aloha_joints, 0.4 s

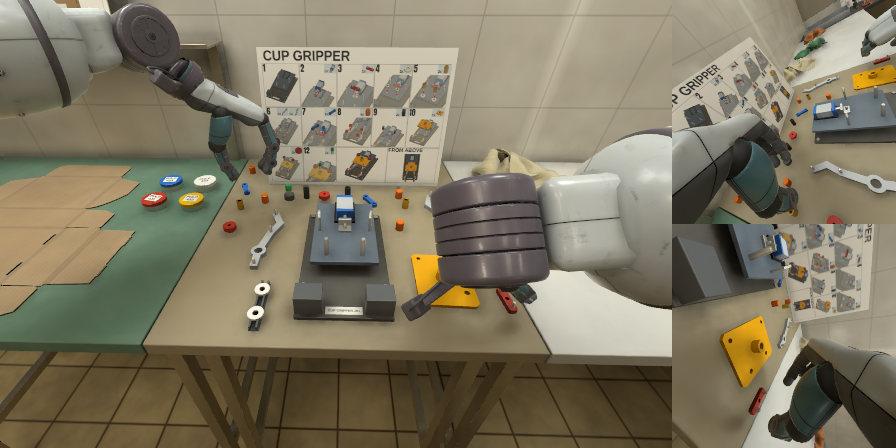R joints 137 50 -102 140 46 -115 62, 598 -248 60, 6 -70 -71, 100 8 0, 34, tips 22 21 154, 22 95 154, 8 54 93. L joints -33 130 73 93 114 -53 -18, 823 187 114, 0 0 -100, -57 82 0, 45, tips 22 -25 153, 34 -91 155, 9 -90 154. Torso joints 278. Base. Camera 266 2 392, 80 2 -60, 2 -100 0
[-0.582, 2.272, 1.272, 1.617, 1.987, -0.922, -0.320, 0.37, 0.022, -0.025, 0.153, 0.034, -0.091, 0.155, 0.009, -0.090, 0.154, 2.396, 0.867, -1.785, 2.443, 0.800, -2.009, 1.077, 0.28, 0.022, 0.021, 0.154, 0.022, 0.095, 0.154, 0.008, 0.054, 0.093, 0.278, 0.000, 0.000, 0.000]

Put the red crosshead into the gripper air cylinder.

[-0.579, 2.272, 1.271, 1.618, 1.987, -0.921, -0.319, 0.38, 0.022, -0.025, 0.153, 0.034, -0.091, 0.155, 0.009, -0.090, 0.154, 2.503, 0.820, -1.943, 2.452, 0.816, -2.007, 1.141, 0.28, 0.022, 0.021, 0.153, 0.022, 0.095, 0.154, 0.008, 0.054, 0.094, 0.278, 0.000, 0.000, 0.000]
